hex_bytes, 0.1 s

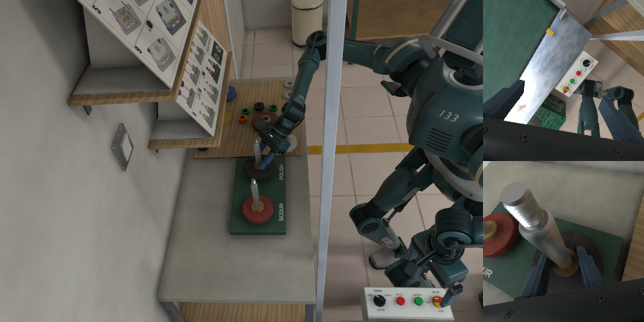R -61 1027 926, -61 71 -35, -50 0 87, 39. L 320 894 413, 0 100 0, -31 0 95, 110. Base. Camera 1906, -9 74 67, 99 12 0

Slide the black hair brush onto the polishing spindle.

7E17FD817800800800826800800800800800800000800800800
